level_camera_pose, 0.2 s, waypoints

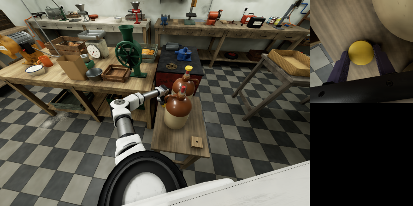R 84 731 602, 10 98 19, 92 -2 -38, 45. Base. Camera 747, 0 76 65, 100 0 0
R521683401510598519592498462045 B500500500

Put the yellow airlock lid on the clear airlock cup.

R517665403510598519592498462041
